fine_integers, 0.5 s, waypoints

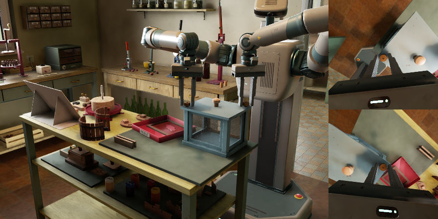R 574 -117 205, 0 0 -100, 44 -90 0, 36. L 421 80 204, 0 0 -100, 75 -66 0, 36. Base. Camera 1662 681 611, -72 -62 -31, -65 76 -1
57385,-11685,20536,30595,7071,17,3569,42099,7954,20423,28601,12868,-3,3620,0,0,0

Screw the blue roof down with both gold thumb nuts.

57424,-11733,20547,31118,4271,-10,1969,42081,7955,20430,29654,10217,-38,1931,4,1,-2
